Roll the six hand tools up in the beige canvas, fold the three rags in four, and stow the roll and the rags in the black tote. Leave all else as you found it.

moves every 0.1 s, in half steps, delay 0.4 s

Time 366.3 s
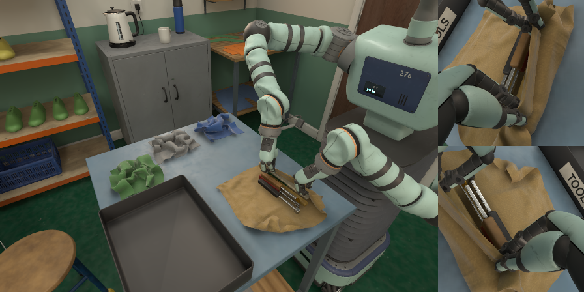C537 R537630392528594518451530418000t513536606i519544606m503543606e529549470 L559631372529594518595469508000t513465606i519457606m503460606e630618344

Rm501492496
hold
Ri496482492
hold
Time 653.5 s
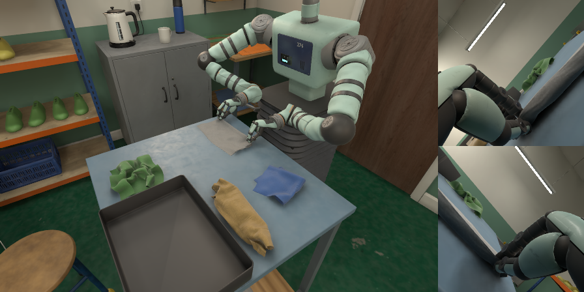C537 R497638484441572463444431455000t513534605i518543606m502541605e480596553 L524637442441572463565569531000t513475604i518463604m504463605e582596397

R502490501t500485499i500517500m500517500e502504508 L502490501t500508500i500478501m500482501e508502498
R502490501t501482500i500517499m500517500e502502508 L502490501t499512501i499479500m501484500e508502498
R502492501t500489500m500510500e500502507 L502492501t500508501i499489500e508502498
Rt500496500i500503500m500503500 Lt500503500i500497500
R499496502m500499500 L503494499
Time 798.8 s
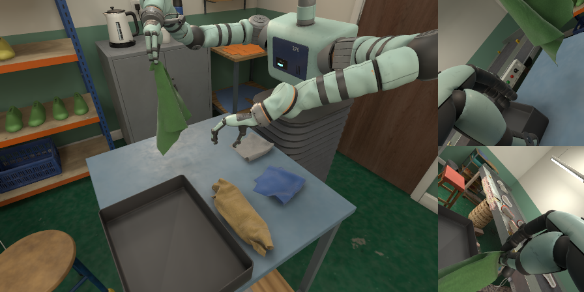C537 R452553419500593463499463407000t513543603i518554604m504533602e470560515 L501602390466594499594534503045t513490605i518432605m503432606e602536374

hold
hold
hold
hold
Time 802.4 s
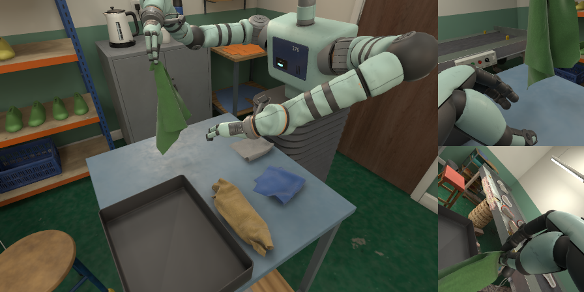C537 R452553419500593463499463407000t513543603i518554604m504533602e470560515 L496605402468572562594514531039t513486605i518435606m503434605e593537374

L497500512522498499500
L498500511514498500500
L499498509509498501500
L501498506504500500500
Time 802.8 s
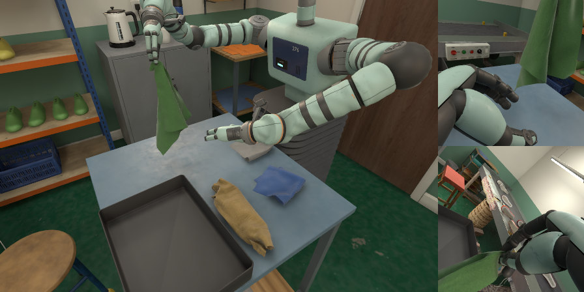C537 R452553419500593463499463407000t513543603i518554604m504533602e470560515 L495605406468555577593504536039t513486605i518435606m503434605e591541373

hold
hold
hold
L500496504494500501500t500496500i500504500m500504501
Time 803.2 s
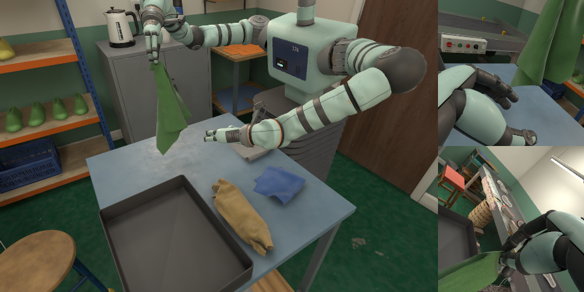C537 R452553419500593463499463407000t513543603i518554604m504533602e470560515 L494606407467547582593500538039t513486605i518435606m503434605e589544373

L500494507491502504500t500492499i500506499m500502500
L502494508485506505500t500497500i500503500
L501492510481508505500t500495499i500504499m500503499
L499490513474510508500t500501500i500499500m500502500
L499490516470512510500i500499500
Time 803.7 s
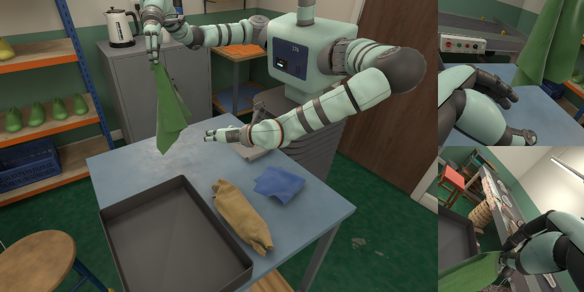C537 R452553419500593463499463407000t513543603i518554604m504533602e470560515 L494606407467548581593501537038t513486605i518436606m503435605e589544373

L501488517469512512500
L501488517468512511500
L501490517468514511500
L499490516468514511500
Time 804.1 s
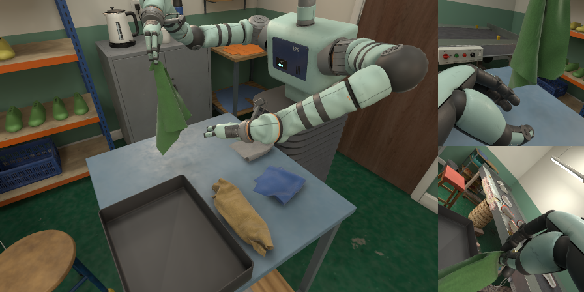C537 R452553419500593463499463407000t513543603i518554604m504533602e470560515 L494605409469558575595510531028t513480604i518441605m504439605e590543373

L501490517468512511500
L501488517467512512500
L501490517467514512500
L500490519468514511500
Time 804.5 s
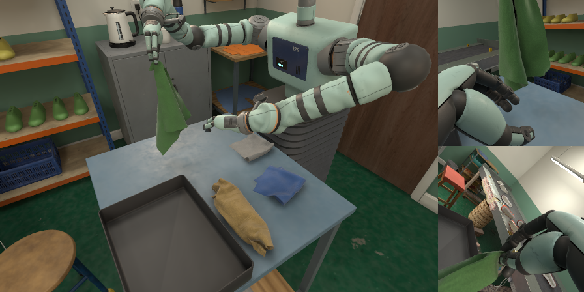C537 R452553419500593463500463407000t513543603i518554604m504533602e470560515 L494604412471572562596524517030t513482604i518439605m504439605e591542373

L500490519468512511500
L501490517468512511500
L503492518468512511500
L503492518468512511500
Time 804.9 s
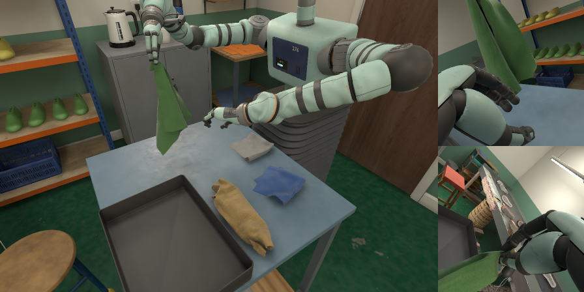C537 R452553419500593463499463407000t513543603i518554604m504533602e470560515 L494602414469584545594535500030t513482604i518439605m504439605e591542373

L501490517467514512500
L501490517467514512500
L501492517466512509500
L503492518466512509500
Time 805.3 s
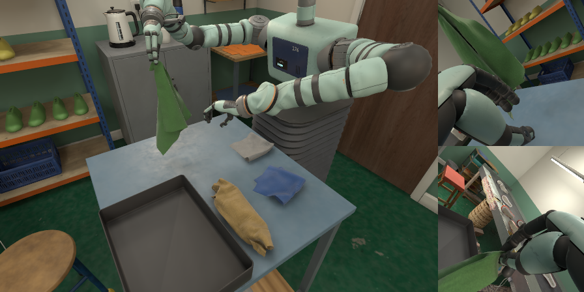C537 R452553419500593463499463407000t513543603i518554604m504533602e470560515 L493601417466590526590540482030t513482604i518439605m504439605e591542373

L503494518468514511500
L501492517468514511500
L501492517468512511500
L503494518468512511500
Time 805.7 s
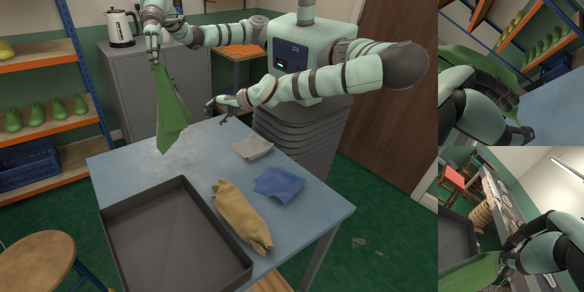C537 R452553419500593463499463407000t513543603i518554604m504533602e470560515 L493600419459591506584540463030t513482604i518439605m504439605e589541374

L503494518468514511500
L502494515468512511500
L502494515467512512500
L502494515467514512500
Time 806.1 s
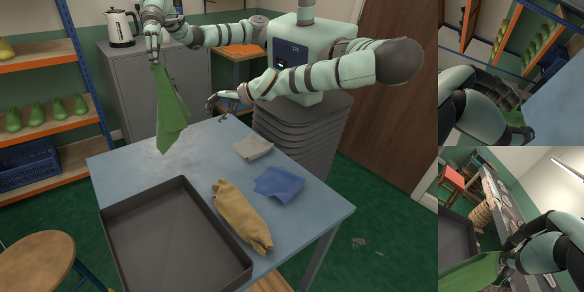C537 R452553419500593463499463407000t513543603i518554604m504533602e470560515 L493599422452587488576535445030t513482604i518439605m504439605e587539375

L504492517468514511500
L502494515468512511500
L501496517468512511500e474488512
L499494516468512511500e473488514
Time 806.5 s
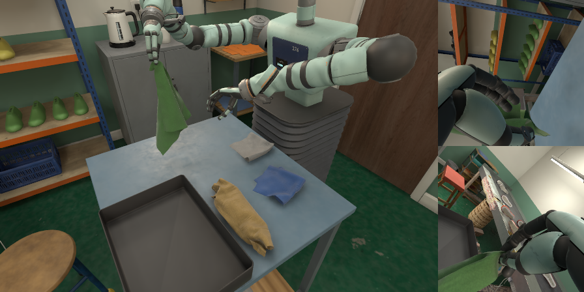C537 R452553419500593463499463407000t513543603i518554604m504533602e470560515 L493598425442576471566523429030t513482604i518439605m504439605e582538376

L488492519473510509500
L475492522480508506500
L458490526489504503500
L448490527494502501500
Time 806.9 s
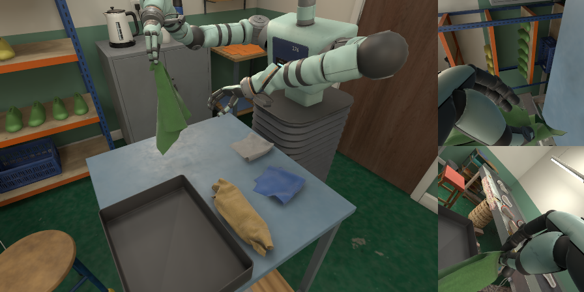C537 R452553419500593463499463407000t513543603i518554604m504533602e470560515 L493597428434564461558511419030t513482604i518439605m504439605e579536377

L449490525
L457490523
L471492517
L482494510
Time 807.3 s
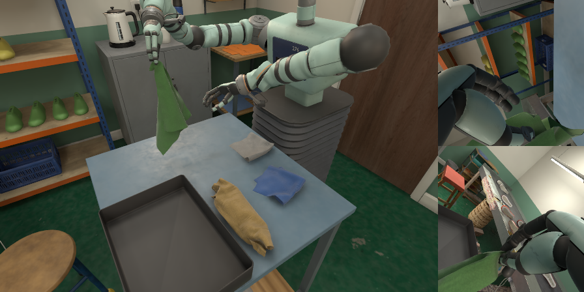C537 R452553419500593463499463407000t513543603i518554604m504533602e470560515 L487595432428554456553501415030t513482604i518439605m504439605e571535381

L492494505
L499496502
hold
hold
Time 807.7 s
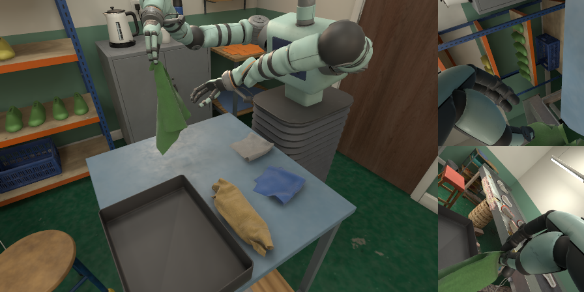C537 R452553419500593462499462407000t513543603i518554604m504533602e470560515 L477594436428553455553500415030t513482604i518439605m504439605e562534386

hold
hold
hold
L503498499
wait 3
L497500498
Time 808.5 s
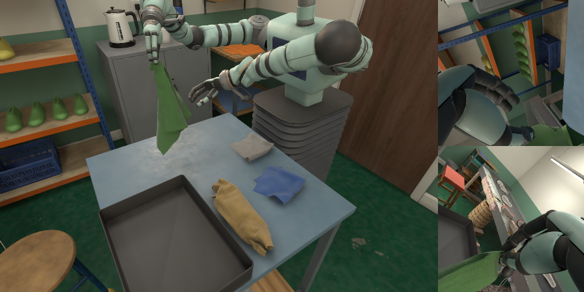C537 R452553419500593462499462407000t513543603i518554604m504533602e470560515 L476594437428553455553500415030t513482604i518439605m504439605e561534387

L490504494
L486506492e491504504
L483508489
L483508489
L483508489
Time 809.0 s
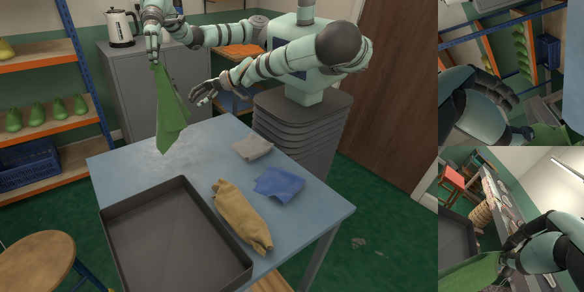C537 R452553419500593462499462407000t513543603i518554604m504533602e470560515 L475594436428553455553500415030t513482604i518439605m504439605e561534387

L483508489
L483506489
L485506491
L489504495
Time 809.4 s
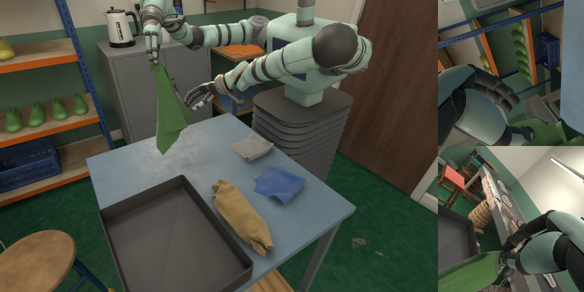C537 R452553419500593462499462407000t513543603i518554604m504533602e470560515 L471596434428553455553500415030t513482604i518439605m504439605e560536387

L494500499
L500498500
hold
hold
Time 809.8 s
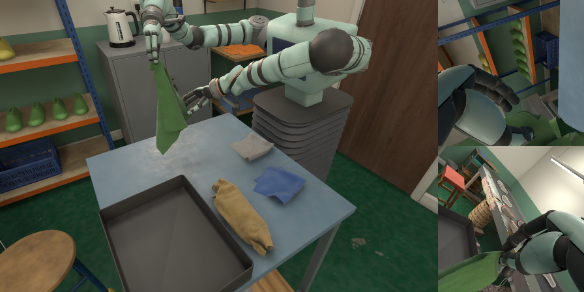C537 R452553419500593462499462407000t513543603i518554604m504533602e470560515 L467599431428553455553500415030t513482604i518439605m504439605e558538387

Lt500498500i500502500m500503500
Lt500495500i500504500m500505500
Li500504500m500505500
Lt500496500i500505500m500505500
Lt500496500i500505500m500505500
